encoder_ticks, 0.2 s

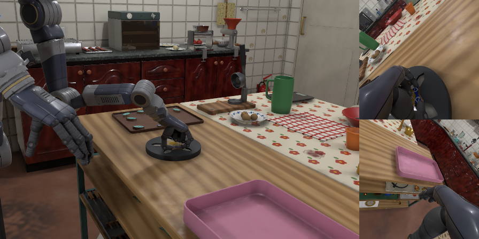R joints 37 16 7 129 26 -115 -27, 352 -346 211, 0 0 -100, 100 0 0, 96, tips 15 -12 123, 21 106 124, 4 106 125, -13 107 122, -28 104 102. L joints -17 17 4 81 -26 -69 42, 542 165 13, 0 0 -100, -89 -45 0, 19, tips 15 -23 107, 17 -69 108, 6 -45 64, -10 -42 58, -21 -41 52. Torso joints 583. Base. Camera 635 -970 497, -7 95 -31, 100 8 2
2473,2234,2128,3521,2340,735,1740,96,15,-12,123,21,106,124,4,106,125,-13,107,122,-28,104,102,1858,2239,2098,2970,1758,1261,2526,19,15,-23,107,17,-69,108,6,-45,64,-10,-42,58,-21,-41,52,583,0,0,2048

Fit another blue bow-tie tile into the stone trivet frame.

2473,2235,2128,3521,2340,736,1740,96,15,-12,123,21,106,124,4,106,125,-13,107,122,-28,104,102,1858,2239,2098,2968,1757,1262,2527,16,16,-25,106,17,-66,107,6,-45,64,-10,-41,58,-21,-41,52,583,0,0,2048
